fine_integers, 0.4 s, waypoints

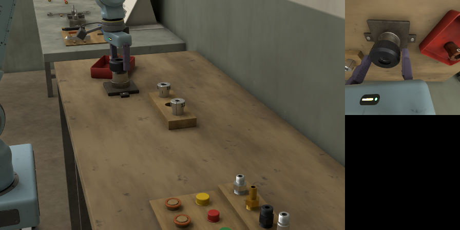R 443 240 82, 0 0 -100, -24 97 0, 72. Camera 202 -1179 489, 26 89 -38, 96 -28 -1
44293,23997,8209,-3863,31158,-64,7200

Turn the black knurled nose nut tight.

42068,22215,8224,-16250,26869,-133,7200
